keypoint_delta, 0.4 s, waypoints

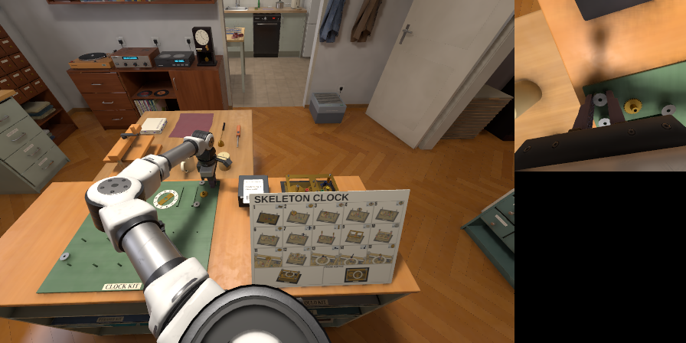R -191 641 565, 1 100 -1, 0 -1 -100, 23. Base. Camera 663, 0 71 70, 100 0 0

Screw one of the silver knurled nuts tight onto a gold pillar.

R521435492496500478505501525 B500500500
